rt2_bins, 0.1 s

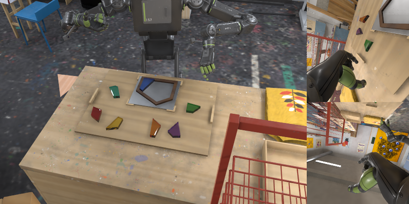R 485 -242 514, 59 41 70, 7 84 -54, 55, tips 15 -1 124, 15 94 125, 6 44 74, -10 40 66, -22 39 59. L 423 280 142, 22 39 -90, -87 50 0, 40, tips 15 -9 124, 15 -84 125, 6 -43 74, -10 -40 66, -21 -39 60. Base. Camera 1580 54 1111, -70 -5 -71, -3 100 -4

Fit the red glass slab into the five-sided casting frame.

0 147 118 118 170 161 131 109 128 128 128 128 128 128 128 128 128 128 128 128 128 128 128 128 128 128 128 128 128 150 128 128 128 128 128 128 128 128 128 128 128 128 128 128 128 128 128 128
